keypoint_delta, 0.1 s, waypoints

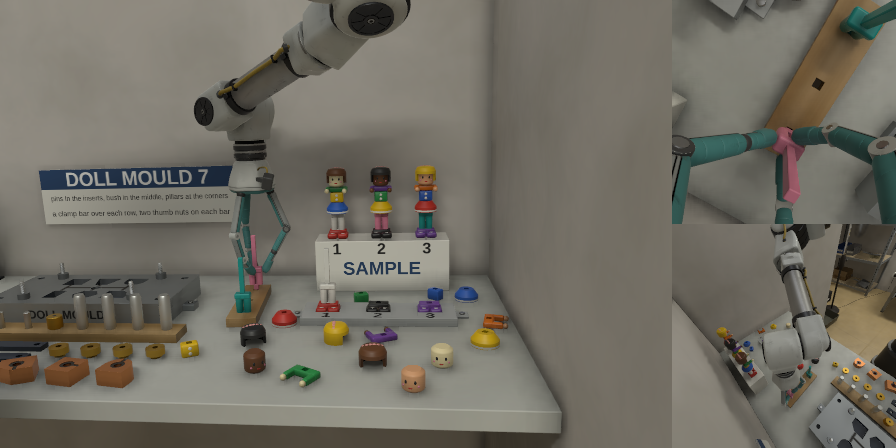R -158 283 1019, 0 100 0, -100 0 3, 16, tips 0 -14 199, 13 7 199, -13 7 199. Base. Camera 344, -1 20 98, 100 3 0

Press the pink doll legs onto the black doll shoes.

R517475490484500502514500500t500505499i494497498m506497498 B500500500
